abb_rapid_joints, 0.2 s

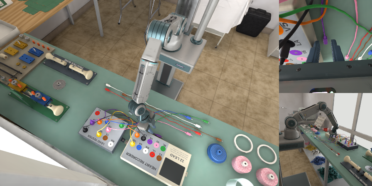R joints -3 58 4 83 37 44 65, 641 168 59, -3 48 -88, -100 -4 1, 25. Torso joints 563. Base. Camera 951 207 958, -46 -22 -86, -49 87 5
MoveAbsJ [-3.1,57.9,4.4,83.3,37.3,44.4,64.7], vmax, fine, tool0;
g_MoveTo 24.9;
Set_torso [563.5];
Set_base [0.0,0.0,0.0];

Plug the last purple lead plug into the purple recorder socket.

MoveAbsJ [-3.5,59.7,4.8,83.0,37.9,42.6,64.3], vmax, fine, tool0;
